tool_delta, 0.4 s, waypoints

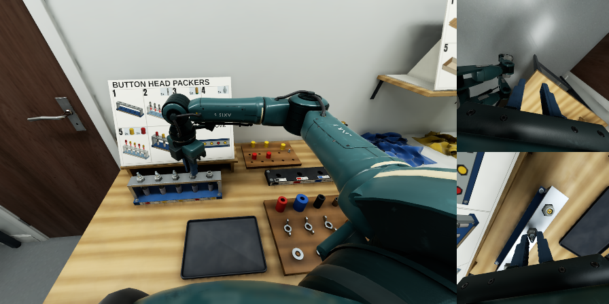R -118 380 380, 2 100 2, 77 0 -63, 16. L -436 263 7, -1 100 0, -50 0 86, 29. Base. Head -30 39. Camera 500, 0 63 78, 100 0 0

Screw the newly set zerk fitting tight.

R500500500500499392500 L500500500 B500500500
